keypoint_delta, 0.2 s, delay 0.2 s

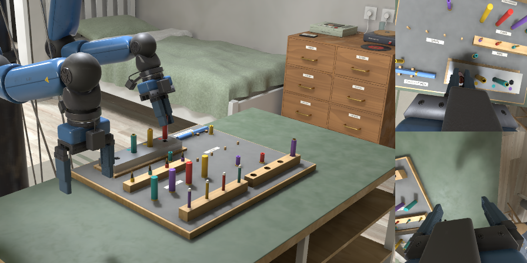R -213 498 1010, 0 100 0, -68 0 -73, 94. L -77 541 1479, 31 91 -29, -68 0 -74, 13. Base. Camera 1474, 1 36 93, 100 -3 0

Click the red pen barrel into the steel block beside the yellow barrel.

R500500500 L501502501508500509491500490 B500500500
